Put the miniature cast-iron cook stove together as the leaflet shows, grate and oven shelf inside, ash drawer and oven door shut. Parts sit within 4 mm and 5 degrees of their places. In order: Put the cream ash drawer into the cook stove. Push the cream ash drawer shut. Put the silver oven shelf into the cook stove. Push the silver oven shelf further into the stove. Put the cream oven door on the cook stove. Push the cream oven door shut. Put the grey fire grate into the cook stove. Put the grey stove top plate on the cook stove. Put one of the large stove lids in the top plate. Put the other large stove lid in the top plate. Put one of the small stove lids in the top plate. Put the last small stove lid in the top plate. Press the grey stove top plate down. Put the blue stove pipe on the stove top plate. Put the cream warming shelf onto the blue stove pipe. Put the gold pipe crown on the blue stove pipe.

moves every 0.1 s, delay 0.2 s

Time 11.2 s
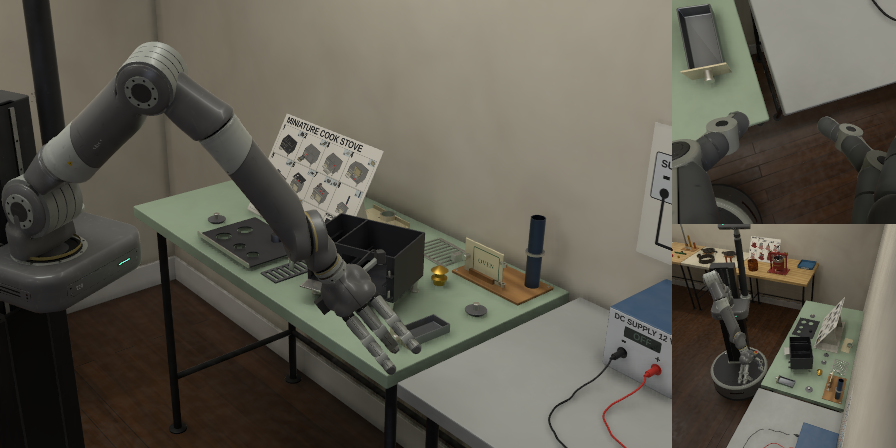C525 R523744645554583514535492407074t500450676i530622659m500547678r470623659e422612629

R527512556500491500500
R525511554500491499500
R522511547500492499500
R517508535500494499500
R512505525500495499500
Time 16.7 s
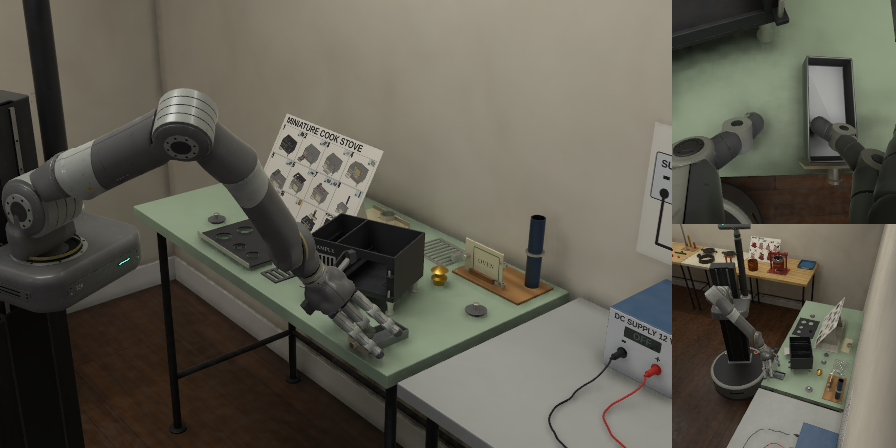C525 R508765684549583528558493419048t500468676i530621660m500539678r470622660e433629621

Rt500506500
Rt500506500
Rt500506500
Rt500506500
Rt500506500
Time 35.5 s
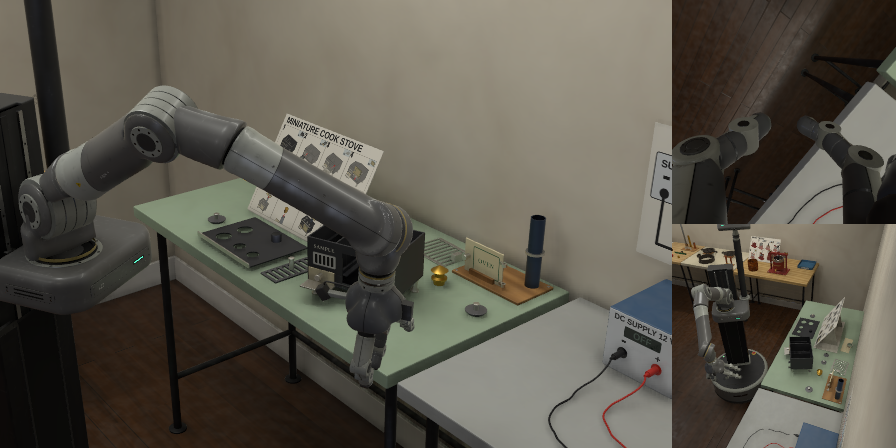C525 R518726588496599511532491594027t500474676i530624657m500524678r470625657e433623607

R501500501 B532502572
B533502574
B534503577
B536503580
R500500502 B537503580
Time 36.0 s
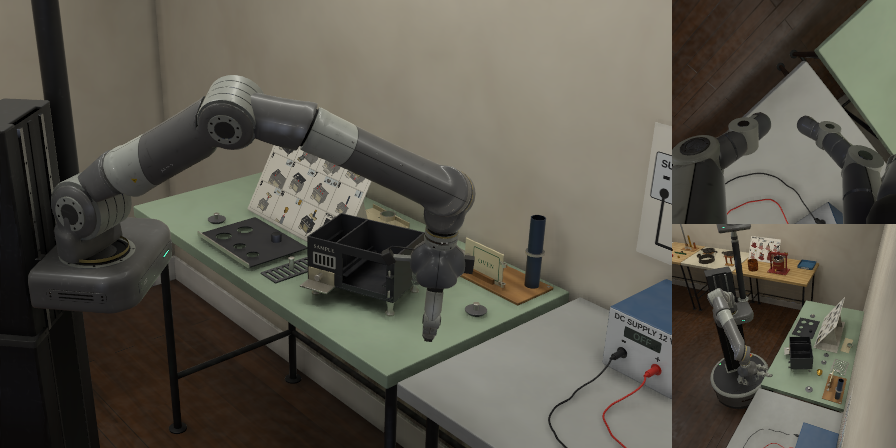C525 R547726630494599509506491599027t500474676i530624657m500524678r470625657e461623627

B536503580
B536503580
B535503578
B534503576
B533503573
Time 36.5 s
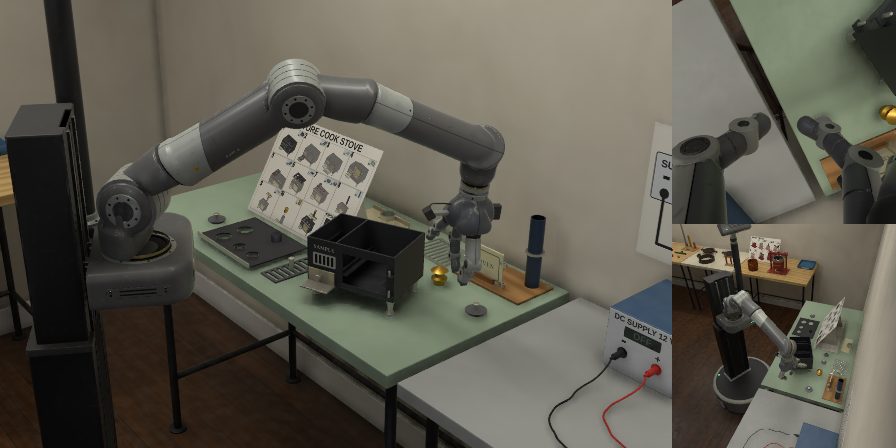C525 R566726694491599507472491596027t500474676i530624657m500524678r470625657e485623658

B531502568
B528502562
B526502558
R500499499 B523502552
B520502545
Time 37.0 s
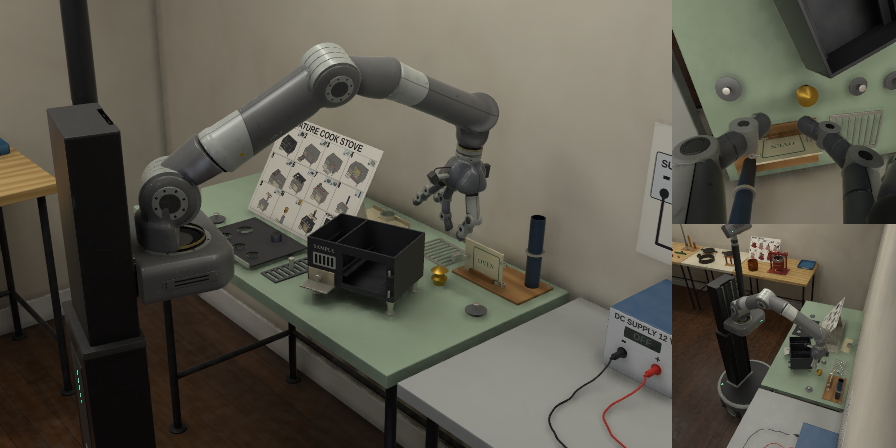C525 R566726739490599504450491586027t500474676i530624657m500524678r470625657e496623689

B517501537
B514501529
R500500499 B510501522
R500500499 B506501515
R501499498
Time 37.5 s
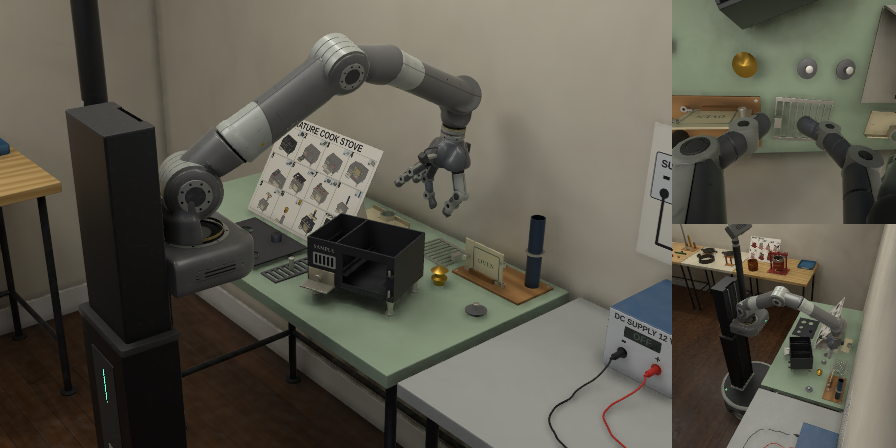C525 R561726767489599502438491578027t500474676i530624657m500524678r470625657e499623705

hold
R500500499
hold
hold
hold
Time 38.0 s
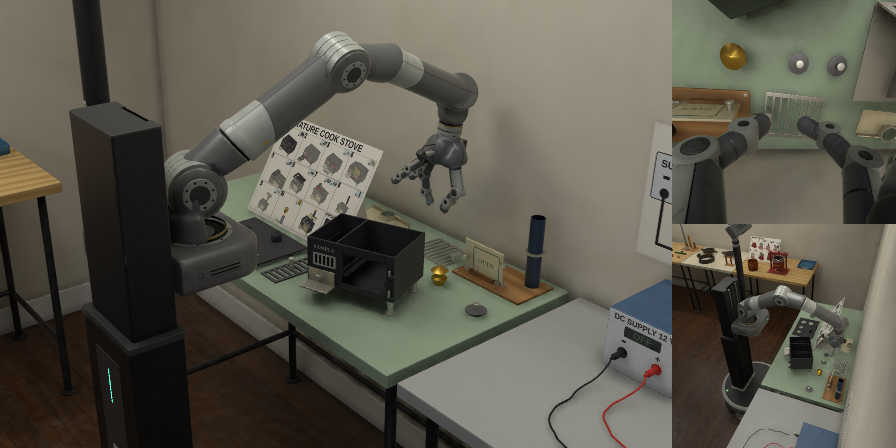C525 R561726770489599502437491577027t500474676i530624657m500524678r470625657e499623706

hold
R506508503 B500500500
R513518506
R521529509500501500500
R526535511
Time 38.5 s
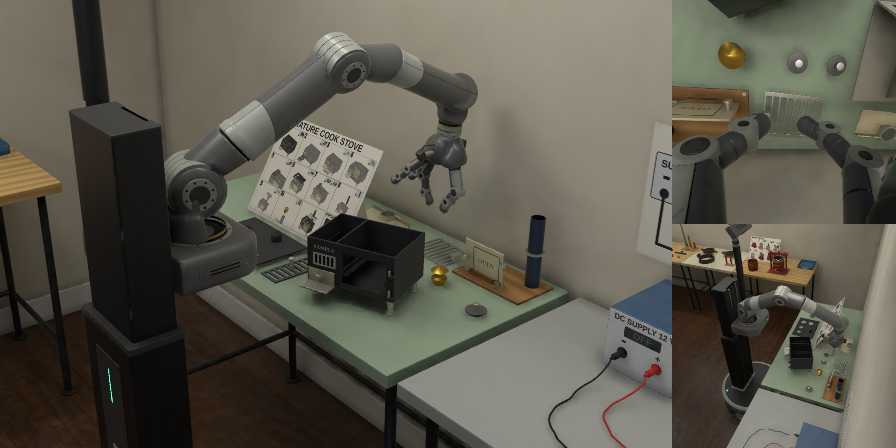C525 R562728771489599503437491577027t500474676i530624657m500524678r470625657e502627708

R525538510500501500500
R520537509
R514530506
R508521504
R504510502
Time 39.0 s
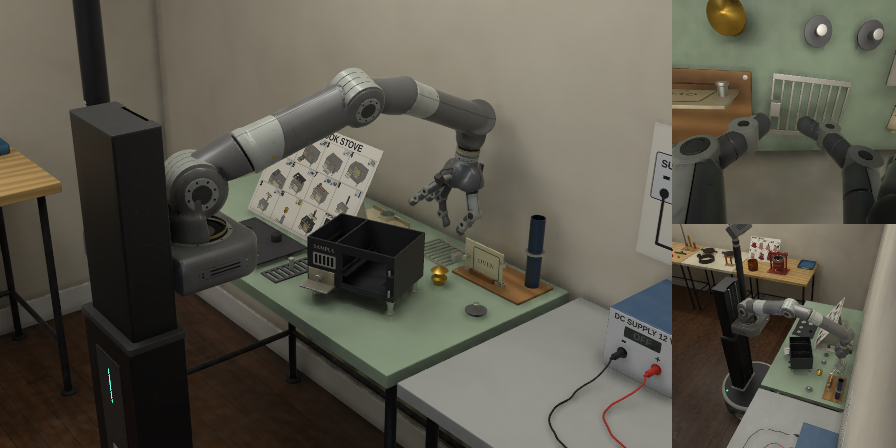C525 R575749776488599502438491578027t500474676i530624657m500524678r470625657e509650716

hold
R500500500
hold
hold
hold
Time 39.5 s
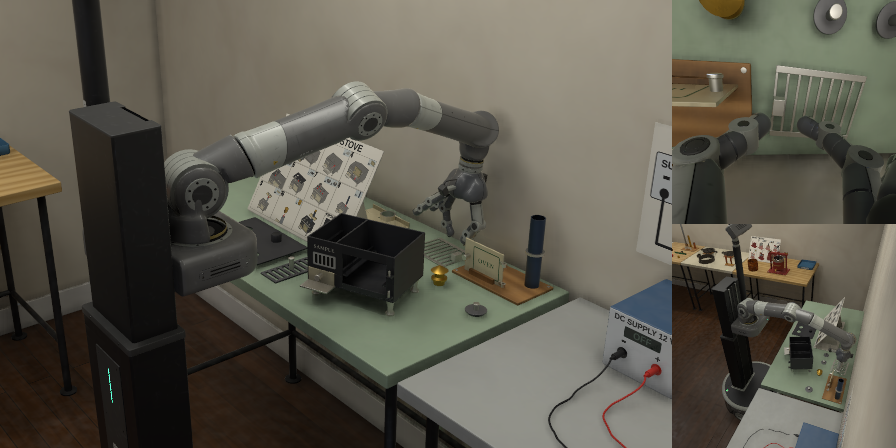C525 R576751776489599502438491578027t500474676i530624657m500524678r470625657e509652717

hold
R499499500500501500500
hold
R500500500
hold
hold
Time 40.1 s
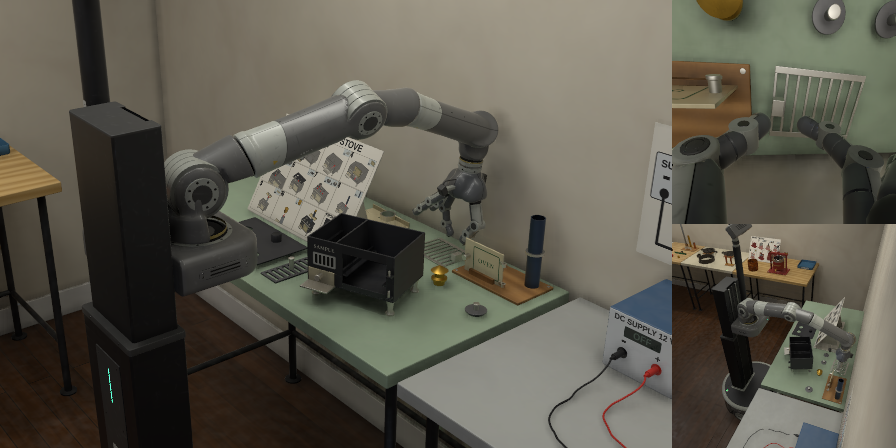C525 R576751776489599503439491579027t500474676i530624657m500524678r470625657e509652717

R501510500
R502520499
R503524499
R502520500500500499500
R500518500
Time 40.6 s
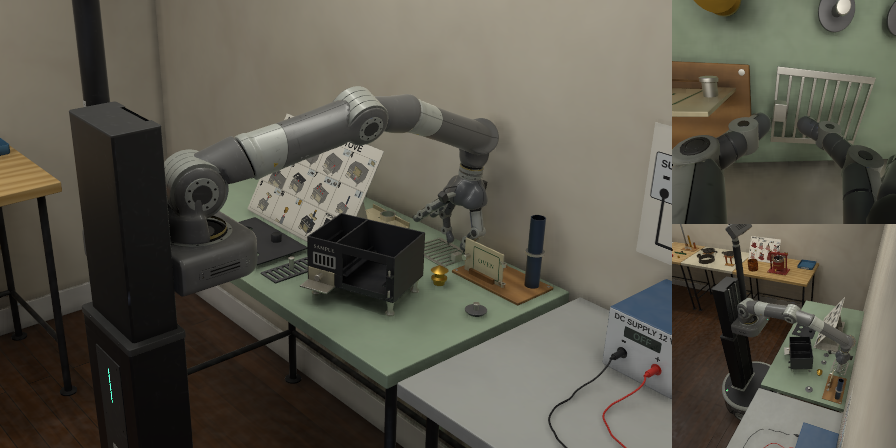C525 R577758776489599502439491579027t500474676i530624657m500524678r470625657e510657717

R500515500
R500509500
R501502500
hold
hold
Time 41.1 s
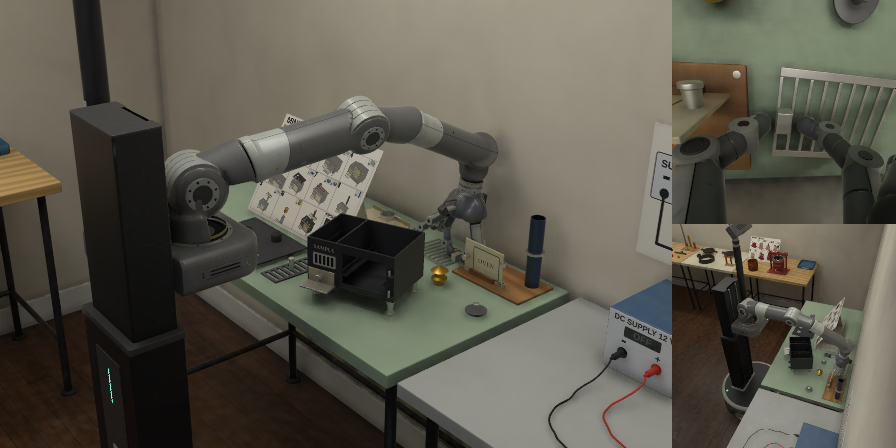C525 R577764776489599502439492579027t500474676i530624657m500524678r470625657e511661718

Rt500503500m500496500
Rt500504500m500495500
Rt500504500m500495500
Rt500504500m500495500
Rt500504500m500495500
Rt500504500m500495500
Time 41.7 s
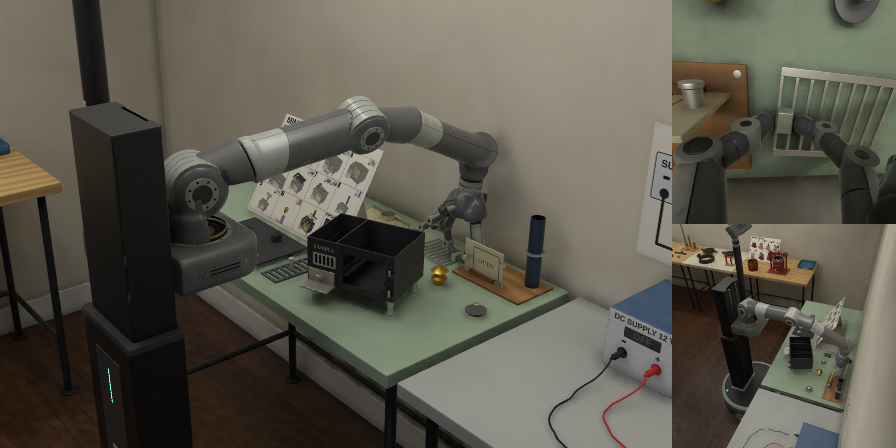C525 R577764776490599502439492579018t500478675i530624657m500519678r470625657e511661718

Rt500504501m500498500
Rt500499500m500498499
Rt500509496i500497503m500483493r500496503
Rt500519491i500493506m500468484r500493506
Rt500527486i500493506m500460476r500493506
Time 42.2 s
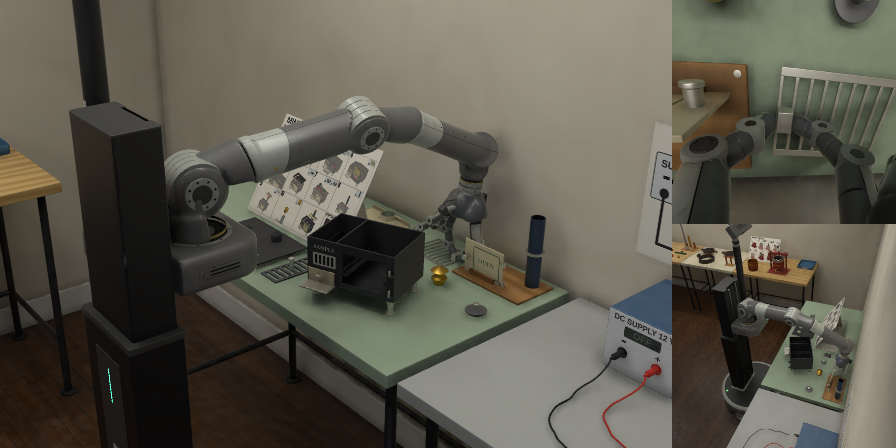C525 R577764776490599502439492579011t500481675i530623658m500515678r470623658e511661718

R500496500t500526487i500492506m500461477r500492506
R500491500t500526487i500492506m500461477r500492506
R499484500i500492506r500492506
R499478499i500492505r500492505
R500477499i500492505r500492505
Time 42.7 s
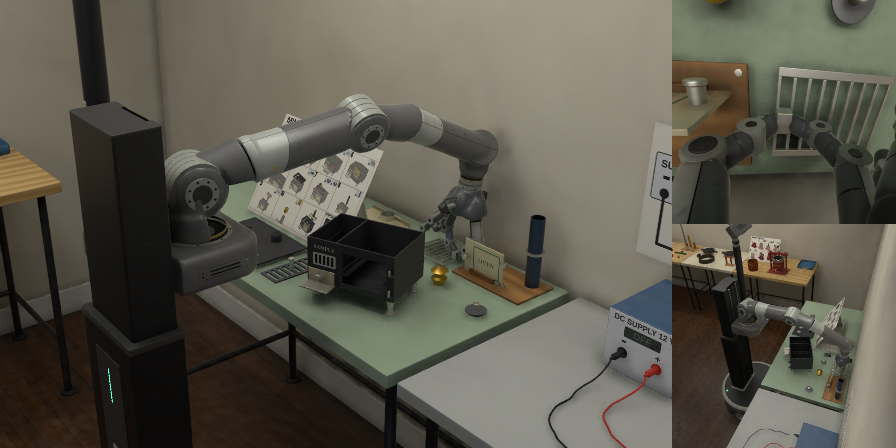C525 R577761776490599502439492579009t500482675i530612667m500514677r470612667e511658718

R500480500i500493504r500492505
R500489500i500492504r500492505
Rr500492504
Ri500494503r500495502
Ri500494503r500497501
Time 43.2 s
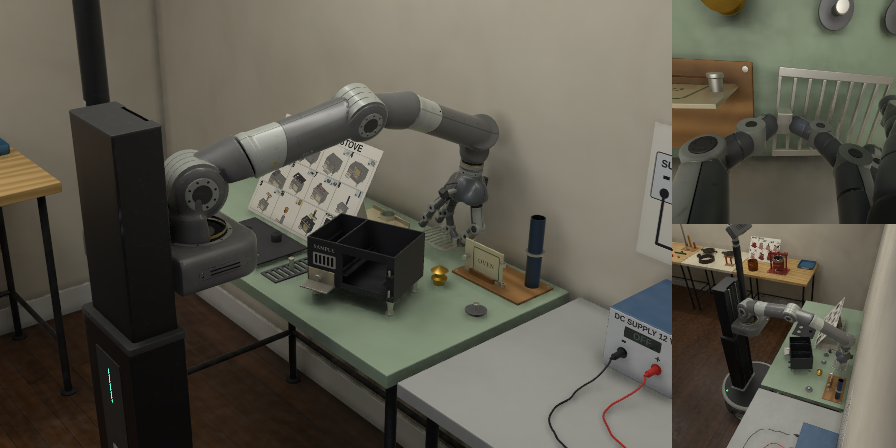C525 R577753776490599502439492579009t500482675i530600674m500514677r470599675e510653717

R500497500r500497501
R501487497
R503474492501501500500
R505461487501503500500
R506451482500504501500
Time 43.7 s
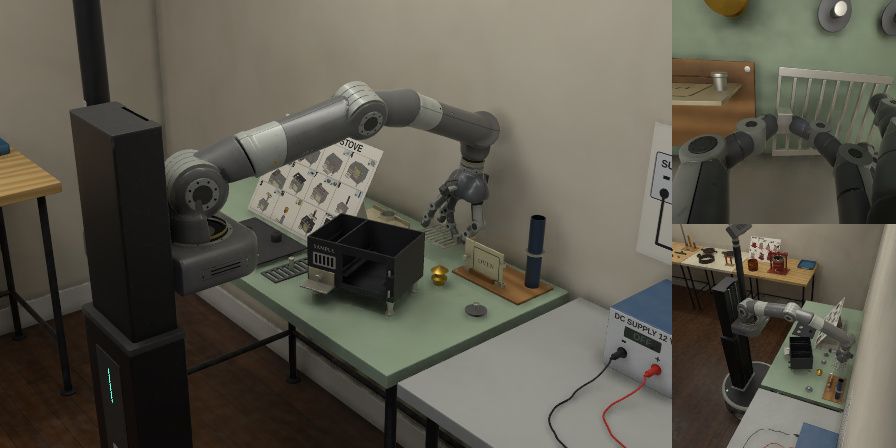C525 R577748775490599503439492579009t500482674i530595676m500514678r470595676e509649716

R506445478500505501500
R506444474500506501500
R506446469500507501500
R505449464500509501500
R503456457500511501500
